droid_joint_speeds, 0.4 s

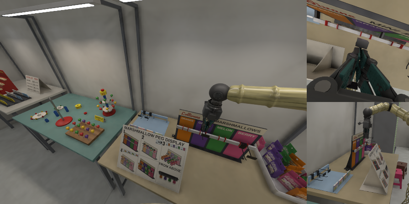R joints 139 63 45 127 -73 -78 76, 569 -312 303, 0 1 -100, -38 -92 -1, 3. Torso joints 673. Base. Camera 139 -1 762, 84 0 -55, 0 -100 0

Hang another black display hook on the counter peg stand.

[0.24, 0.55, -0.15, 0.04, -0.19, -0.37, -0.31, 1.00, -0.003, 0.000, 0.000, 0.000]
